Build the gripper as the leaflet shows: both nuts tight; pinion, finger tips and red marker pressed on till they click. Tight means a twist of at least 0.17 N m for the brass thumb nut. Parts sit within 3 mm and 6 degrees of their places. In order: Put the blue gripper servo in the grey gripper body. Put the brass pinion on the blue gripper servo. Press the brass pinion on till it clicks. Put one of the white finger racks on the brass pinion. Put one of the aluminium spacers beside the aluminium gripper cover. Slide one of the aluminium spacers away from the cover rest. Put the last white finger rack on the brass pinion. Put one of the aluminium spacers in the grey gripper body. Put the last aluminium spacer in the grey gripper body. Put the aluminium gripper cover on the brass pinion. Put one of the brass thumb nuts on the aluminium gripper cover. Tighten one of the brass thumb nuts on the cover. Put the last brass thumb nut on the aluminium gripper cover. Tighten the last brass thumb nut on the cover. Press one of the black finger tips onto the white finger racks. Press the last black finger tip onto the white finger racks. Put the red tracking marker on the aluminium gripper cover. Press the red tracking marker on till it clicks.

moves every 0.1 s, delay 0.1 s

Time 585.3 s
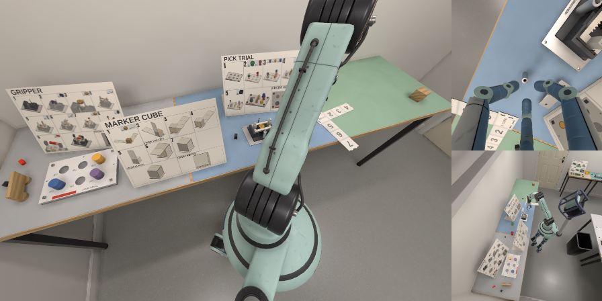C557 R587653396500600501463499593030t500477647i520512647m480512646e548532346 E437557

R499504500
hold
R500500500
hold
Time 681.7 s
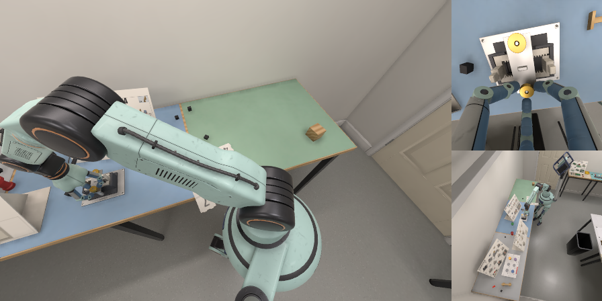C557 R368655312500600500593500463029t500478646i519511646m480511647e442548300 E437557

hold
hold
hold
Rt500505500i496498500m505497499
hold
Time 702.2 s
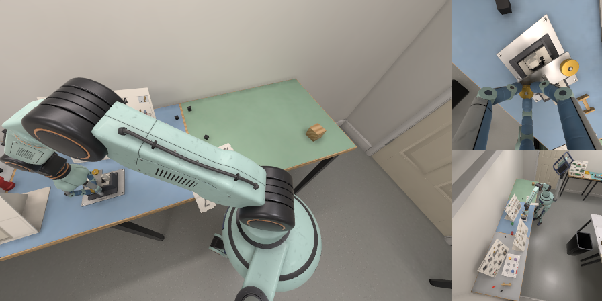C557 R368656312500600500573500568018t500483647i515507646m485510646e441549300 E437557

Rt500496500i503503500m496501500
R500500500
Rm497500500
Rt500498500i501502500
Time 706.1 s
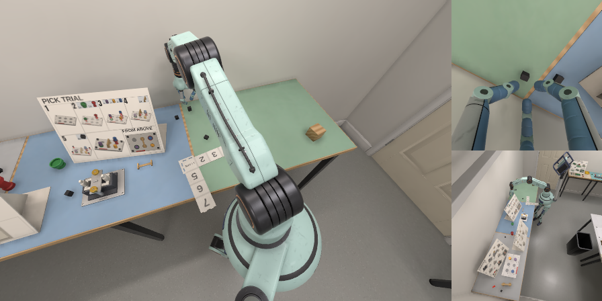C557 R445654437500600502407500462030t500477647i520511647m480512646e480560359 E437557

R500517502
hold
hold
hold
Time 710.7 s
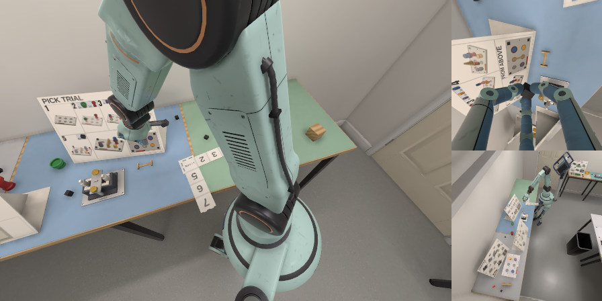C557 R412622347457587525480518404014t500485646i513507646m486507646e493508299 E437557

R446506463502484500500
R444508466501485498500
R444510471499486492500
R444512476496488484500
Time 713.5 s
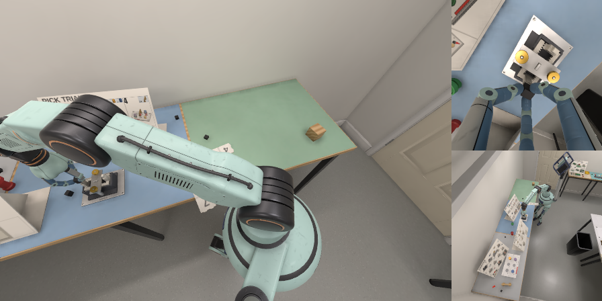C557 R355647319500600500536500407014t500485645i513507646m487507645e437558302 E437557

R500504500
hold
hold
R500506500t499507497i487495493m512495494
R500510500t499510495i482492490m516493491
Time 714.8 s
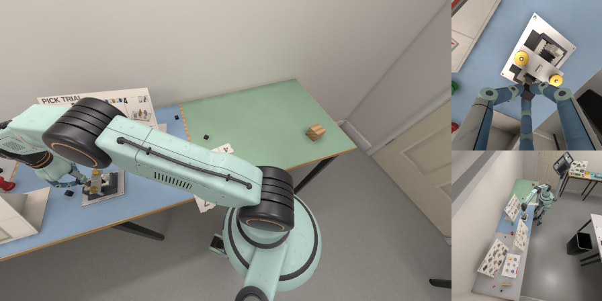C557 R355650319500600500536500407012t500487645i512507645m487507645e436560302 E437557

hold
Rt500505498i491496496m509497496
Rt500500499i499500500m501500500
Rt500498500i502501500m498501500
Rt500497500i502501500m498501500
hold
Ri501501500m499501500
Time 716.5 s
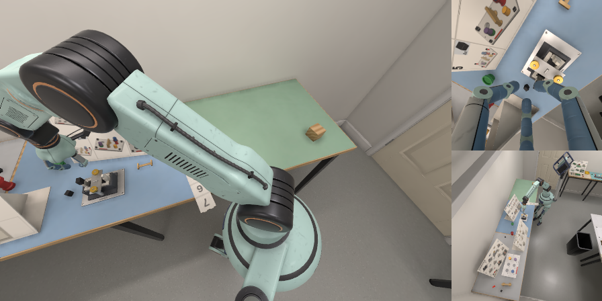C557 R362631330470595509526517405030t500477646i520512646m480511646e455532304 E437557

R529489543508506517500
R529491544506507510500
R524494539505505504500
R517496528503503500500
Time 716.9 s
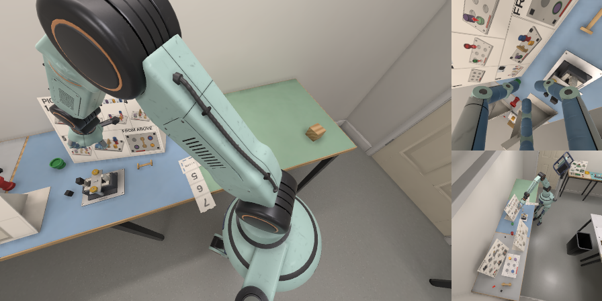C557 R373625348448582522511533406031t500477646i520512646m480511646e469521307 E437557

R508499515
R502500505
hold
hold
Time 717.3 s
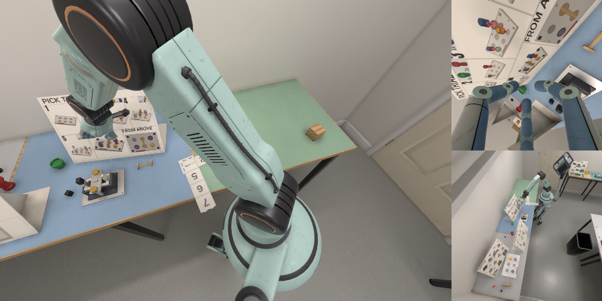C557 R378624356448582526509535407031t500477646i521512646m480511646e471520308 E437557

B500502503
B499507511
B498513523
R500500498 B497520536
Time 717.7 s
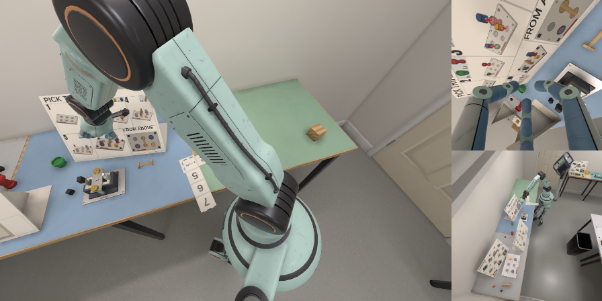C557 R378624356448582526509535407031t500477646i521512646m480511646e471520308 E437557

B496525546
B496530553
B495533558
B494534560
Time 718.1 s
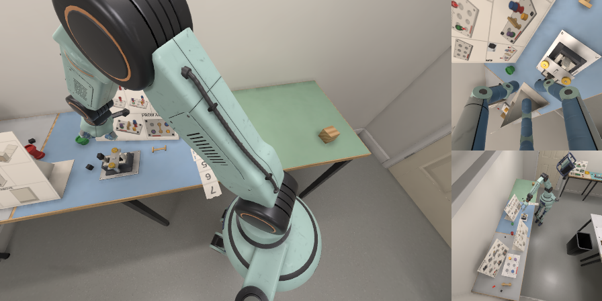C557 R378624356448582526509535407031t500477646i521512646m480511646e471520308 E437557

B494533560
B495531556
B495528551
B496523542
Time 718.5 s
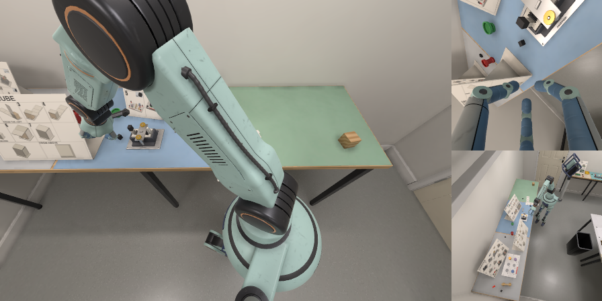C557 R378624356448582526509535407031t500477646i521512646m480511646e471520308 E437557

B497518532
B499511520
B500505509
B505502503
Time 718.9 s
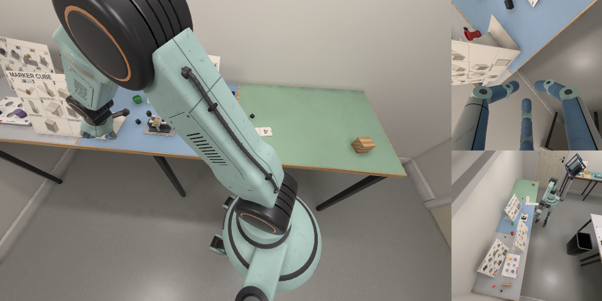C556 R378624356448582526509535407031t500477646i521512646m480511646e472520309 E437557

B513504502
B522508504
B530513507
B538517509
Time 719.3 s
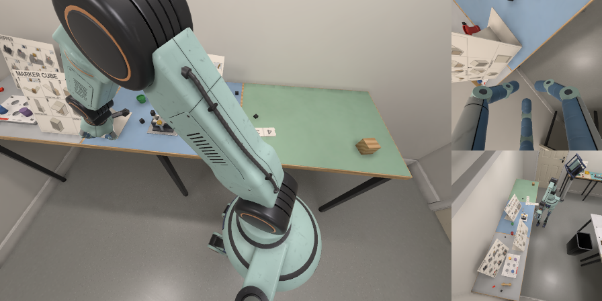C557 R378624356448581526509535407031t500477646i521512646m480511646e471520308 E437557

B546519511
B552521512
B556524513
B560525514
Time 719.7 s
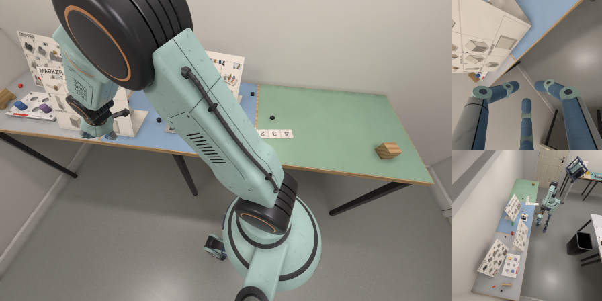C557 R378624356448581526509535407031t500477646i521512646m480511646e471520308 E437557

B562526514
B563527514
B562526515
B561525515
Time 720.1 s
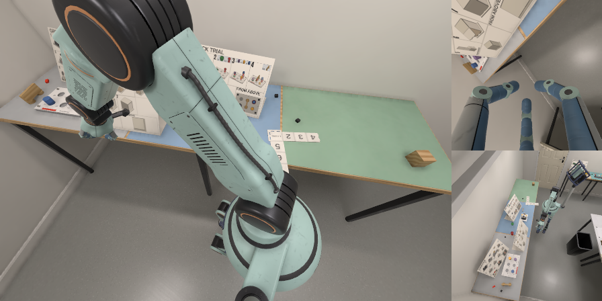C557 R378624356448582526509535407031t500477646i521512646m480511646e472520308 E437557

B559525514
B556523512
B550521511
B543518510
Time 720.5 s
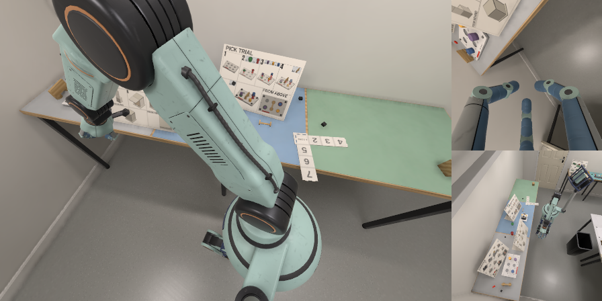C557 R378624356449582526509535407031t500477646i521512646m480511646e472520308 E437557

B536515509
B529512507
B520508505
B511504502
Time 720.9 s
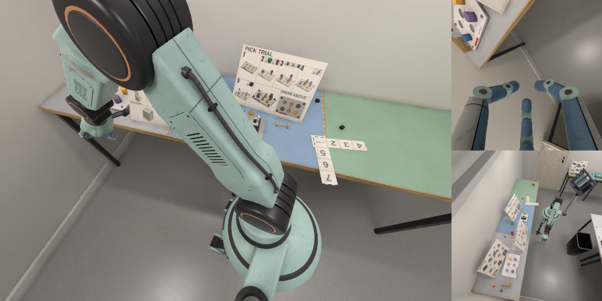C557 R378624356449582526509535407031t500477646i521512646m480511646e472520308 E437557

hold
hold
hold
hold
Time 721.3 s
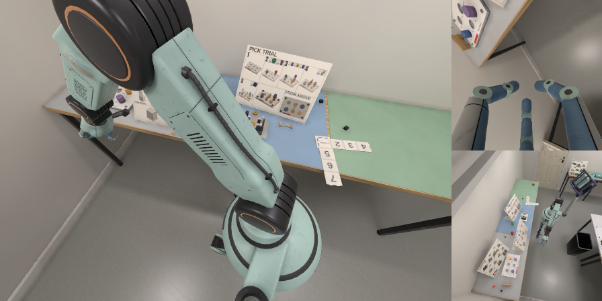C557 R378624356448582526509535407031t500477646i521512646m480511646e471520308 E437557

hold
R512501501499501499500
R527501503499503498500
R541501505498505497500
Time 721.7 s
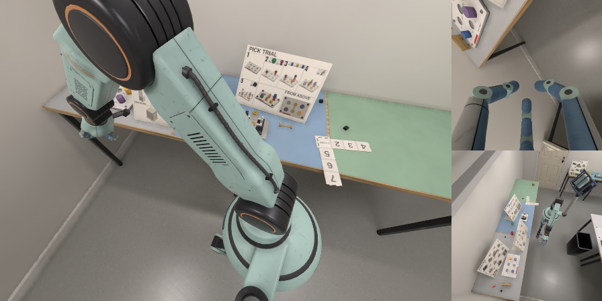C557 R380624356449582526508535407031t500477646i521512646m480511646e473519308 E437557

R550502507498506495500
R555502509497507495500
R558503511497509496500
R559503514497510496500
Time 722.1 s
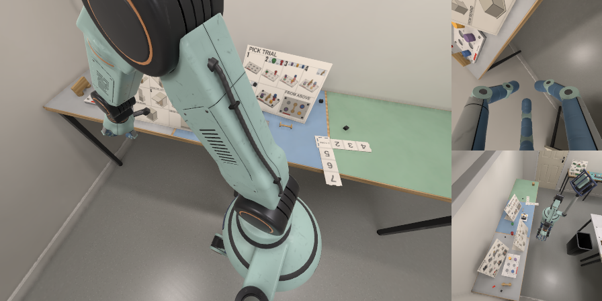C557 R400625359456585527502532405031t500477646i521512646m480511646e482514306 E437557

R559504516497511496500
R558504518497512496500
R557504519498512496500
R558505522498513496500
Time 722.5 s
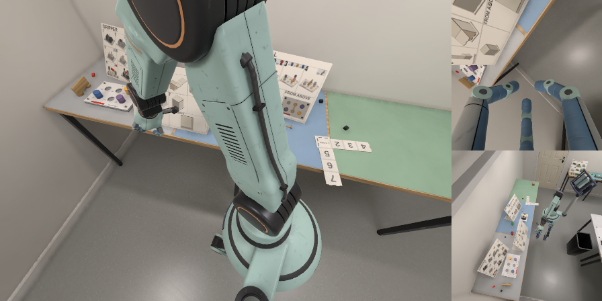C557 R426627365464588530488527405031t500477646i521512646m480511646e492509305 E437557

R557506524498513497500
R556507527499513497500
R554507529499513497500
R553508531499514497500
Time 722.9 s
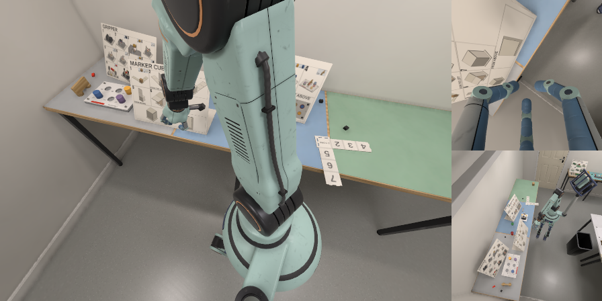C557 R450629375473590533472526408031t500477646i521512646m480511646e498508305 E437557

R553510533499514497500
R551511535499513497500
R548513537498512497500
R545515539494512496500
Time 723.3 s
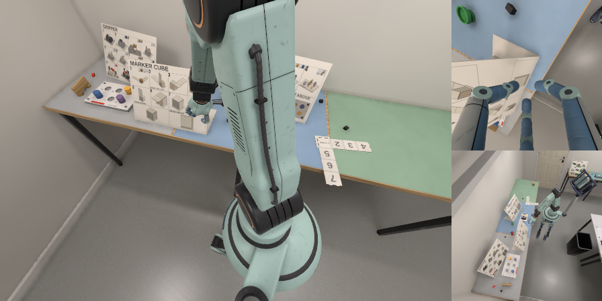C557 R472632388483592535455525414031t500477646i521512646m480511646e500509312 E437557

R544517542488511494500
R541521543482510493500
R538526542479510494500
R531533535482508495500
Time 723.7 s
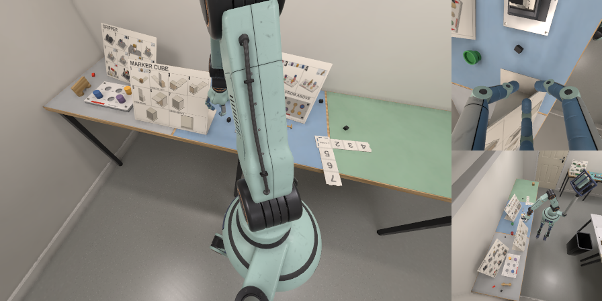C557 R491640405494598521443514419031t500477646i521512646m480511646e501518331 E437557

R522537526487506497500
R511534514494504498500
R503526505498502499500
R500514501
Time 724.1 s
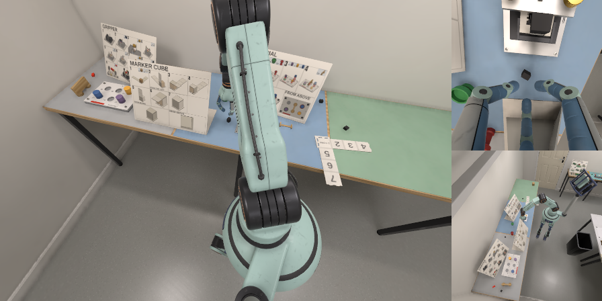C557 R501655416500600500436500423031t500477646i521512646m480511646e504534351 E437557

R500505500501500500500
hold
R500500499
hold
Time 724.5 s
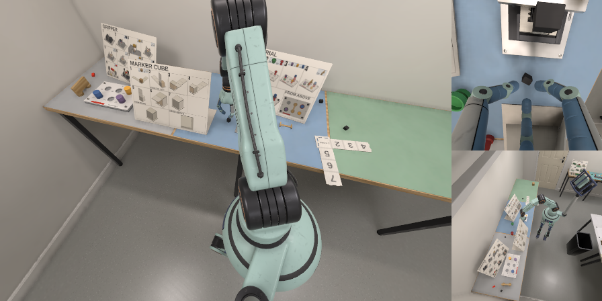C557 R501658416500600500435500424031t500477646i521512646m480511646e503536354 E437557

hold
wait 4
R501500501
hold
R500500500
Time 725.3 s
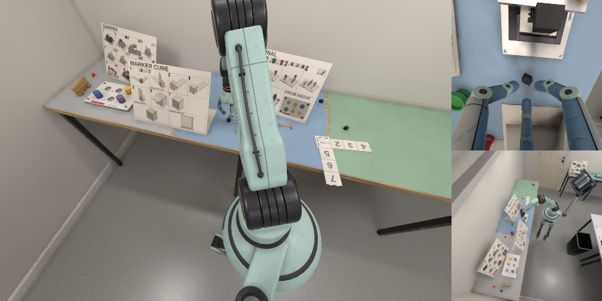C557 R502658416500600500435500424031t500477646i521512646m480511646e504536354 E437557

hold
R500501500
R502508501
R503516501500501500500
R503517501
R501514500
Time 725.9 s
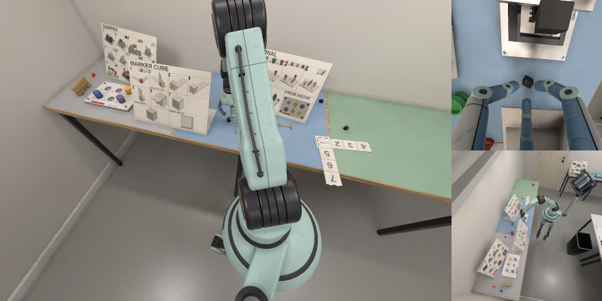C557 R502662417500600500435500424031t500477646i521512646m480511646e504538355 E437557

R500513500
R500513499
R500508500
hold
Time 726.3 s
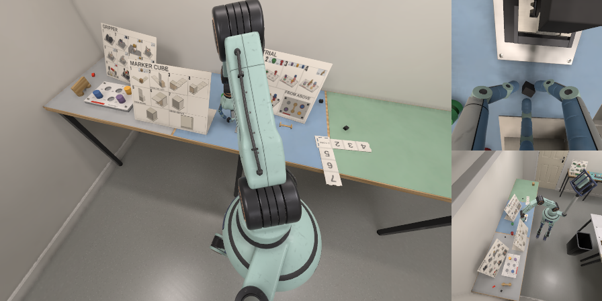C557 R503668417500600500435500424031t500477646i521512646m480511646e504542358 E437557

R500500500
hold
Rt500505500i495497500m505498500
Rt500502500i499499500m501500500
Rt500504499i494497498m506497498
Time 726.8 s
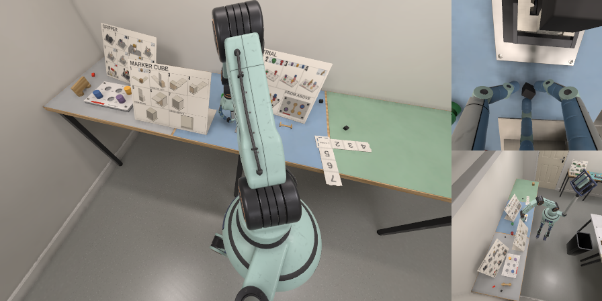C557 R503668417500600500435500424026t500479646i519511647m482511646e503542358 E437557

Rt500504500i496498500m504498500
hold
Rt500503501i498499501m502498501
Rt500504500i496498500m504498500
